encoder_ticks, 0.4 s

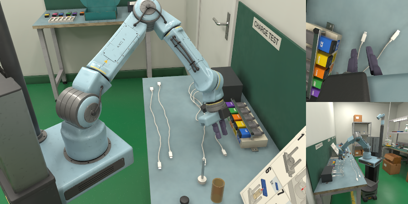R joints -14 55 -59 118 50 27 11, 453 -290 868, -3 -46 -89, -100 8 -1, 21. Torso joints 505. Base. Camera -250 -754 1525, 53 65 -54, 76 -65 -3
1883,2674,1372,3390,2613,2358,2171,21,505,0,0,2048

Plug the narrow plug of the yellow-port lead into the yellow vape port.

1868,2782,1280,3318,2527,2548,2353,21,505,0,0,2048
